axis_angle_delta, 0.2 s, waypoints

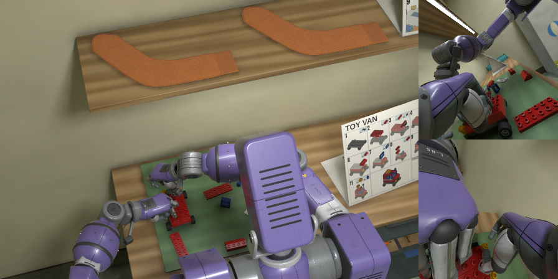R 546 204 839, -2 0 -100, 69 73 -1, 15, tips 18 24 107, 17 66 108, 7 43 73, -10 40 65. L 439 196 855, 8 -46 -88, -16 87 -47, 0, tips 21 -44 80, 18 -47 124, 6 -44 74, -10 -40 66. Base. Camera -371 313 2361, 57 -16 -81, -28 -96 0

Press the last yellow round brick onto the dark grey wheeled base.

right position: -0.1 -0.1 1.6; rotation: 0.45 0.00 0.89 1.1; gripper: 1.6; thumb: -0.1 0.0 0.1; index: 0.0 -0.1 -0.1; middle: 0.0 0.0 0.0; ring: 0.0 0.0 0.1
left position: 0.0 0.0 0.0; thumb: 0.0 -0.1 0.0; index: 0.0 0.0 0.0; middle: 0.0 0.0 0.0; ring: 0.0 0.0 0.0
